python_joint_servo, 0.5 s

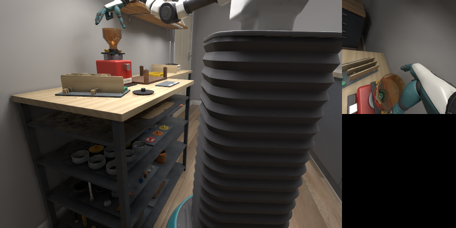R joints 67 32 59 44 -96 -33, 621 -446 1177, 6 6 -100, 91 41 8, 96, tips 12 -23 118, 22 117 119, 4 122 122, -10 43 56, -22 42 51. Torso joints 417. Base. Camera 256 624 1025, 2 -95 -32, -100 -3 2
arm.servo_j([1.174, 0.557, 1.022, 0.773, -1.668, -0.579])
arm.gripper.move(0.096)
arm.move_thumb(0.012, -0.023, 0.118)
arm.move_index(0.022, 0.117, 0.119)
arm.move_middle(0.004, 0.122, 0.122)
arm.move_ring(-0.010, 0.043, 0.056)
arm.move_little(-0.022, 0.042, 0.051)
torso.move(0.417)
base.move(0.000, 0.000, 0.000)

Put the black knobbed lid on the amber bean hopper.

arm.servo_j([1.182, 0.557, 1.019, 0.769, -1.675, -0.578])
arm.move_thumb(0.014, -0.016, 0.122)
arm.move_index(0.023, 0.109, 0.123)
arm.move_middle(0.006, 0.111, 0.125)
arm.move_ring(-0.010, 0.040, 0.061)
arm.move_little(-0.021, 0.039, 0.055)
